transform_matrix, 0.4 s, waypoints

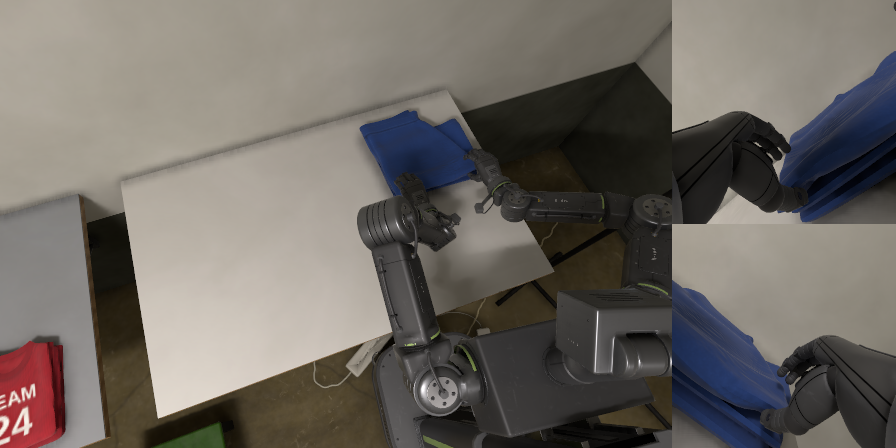R 618 -124 71, 60 8 -79, 79 10 61, 38, tips 13 14 105, 18 65 105, 3 65 105, -10 64 102, -23 66 92. L 586 73 69, 61 9 -78, -78 -11 -62, 41, tips 12 -11 105, 18 -65 105, 3 -65 105, -10 -64 102, -23 -66 91. Base. Camera 87 400 1080, 39 -9 -92, -21 -98 1
right matrix: -0.130 0.786 0.604 0.618 0.991 0.101 0.082 -0.124 0.003 0.610 -0.793 0.071; gripper: 0.038; thumb: 0.013 0.014 0.105; index: 0.018 0.065 0.105; middle: 0.003 0.065 0.105; ring: -0.010 0.064 0.102; little: -0.023 0.066 0.092
left matrix: 0.138 -0.776 0.615 0.586 -0.990 -0.108 0.086 0.073 0.000 -0.621 -0.784 0.069; gripper: 0.041; thumb: 0.012 -0.011 0.105; index: 0.018 -0.065 0.105; middle: 0.003 -0.065 0.105; ring: -0.010 -0.064 0.102; little: -0.023 -0.066 0.091
base: 0.000 0.000 0.000

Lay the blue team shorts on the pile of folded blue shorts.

right matrix: -0.129 0.906 0.403 0.581 0.992 0.118 0.053 -0.130 0.000 0.407 -0.914 0.114; gripper: 0.037; index: 0.018 0.064 0.106; middle: 0.003 0.064 0.105
left matrix: 0.138 -0.901 0.411 0.548 -0.990 -0.126 0.057 0.067 0.001 -0.415 -0.910 0.112; gripper: 0.037; thumb: 0.013 -0.014 0.105; index: 0.018 -0.064 0.105; ring: -0.011 -0.065 0.103
